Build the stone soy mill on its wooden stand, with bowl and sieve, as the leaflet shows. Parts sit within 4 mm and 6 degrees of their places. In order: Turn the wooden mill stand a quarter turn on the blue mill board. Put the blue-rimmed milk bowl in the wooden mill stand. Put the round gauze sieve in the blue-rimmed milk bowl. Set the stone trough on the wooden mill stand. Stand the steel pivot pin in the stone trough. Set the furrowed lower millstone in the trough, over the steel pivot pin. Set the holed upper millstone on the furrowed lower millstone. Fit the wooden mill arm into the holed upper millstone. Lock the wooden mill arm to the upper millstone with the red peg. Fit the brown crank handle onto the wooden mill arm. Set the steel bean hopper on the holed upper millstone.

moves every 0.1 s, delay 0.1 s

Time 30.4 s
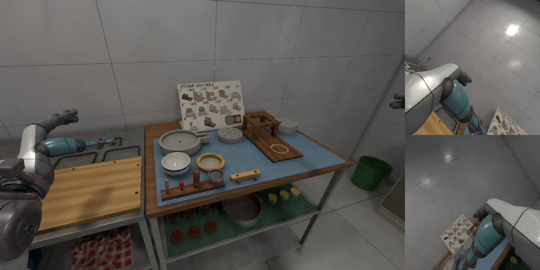C529 R610530336420524555554489583119t521486652i530630654m506630655e635631248 L427548349543510590584532457119t521513652i530370654m506370654e417646223 E472529

hold
B500499500
B501497499
B501494498
B502490497
B503486496
B503483496
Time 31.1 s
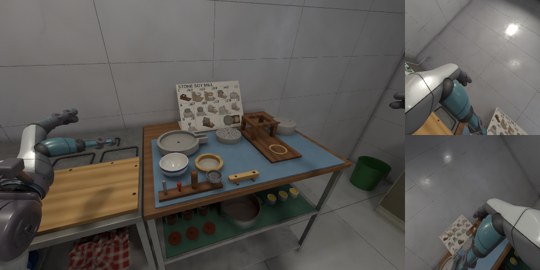C529 R610530336420524556554489583119t521486652i530630654m506630655e635631248 L427548349543510590584532457119t521513652i530370654m506370654e417646223 E472529

B504480495
B504478494
B505475493
B505472492
B506470491
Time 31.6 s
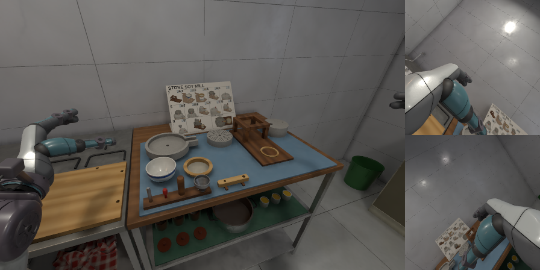C529 R610530336420524556554489583119t521486652i530630654m506630655e635631248 L427548349543510590584532457119t521513652i530370654m506370654e417646223 E472529

B506468491
B506466491
B507464490
B507462490
B507461489
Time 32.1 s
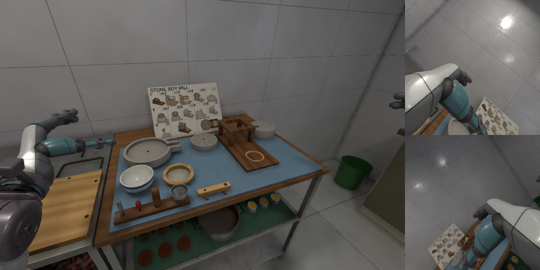C529 R610530336420524555554489583119t521486652i530630654m506630655e635631248 L427548349543510590584532457119t521513652i530370654m506370654e417646223 E472529

B507460489
B508460489
B508459489
B507459489
B507459489
